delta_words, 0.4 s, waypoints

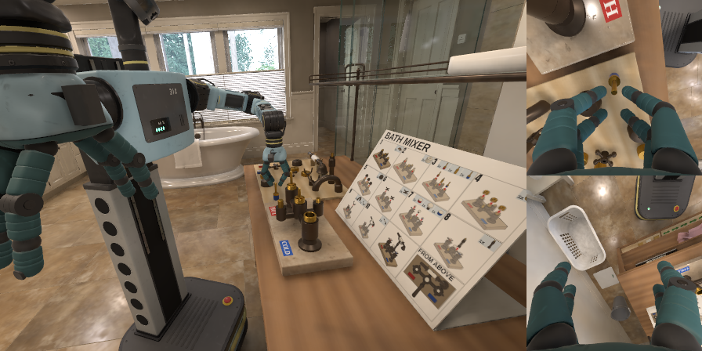R -187 112 213, 0 100 0, 29 0 96, 112, tips 19 -66 131, 19 66 131, -19 66 131, -19 -66 131. L 26 336 813, 0 100 0, -98 0 21, 19, tips 19 18 131, 19 -18 131, -19 -17 131, -19 17 131. Base. Camera 416, -2 36 93, 100 7 0

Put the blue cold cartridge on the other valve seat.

R near 1 L left 1 down 27 tipaway 0 open 1t500500499i500500500m500500500r500500500 B500500500
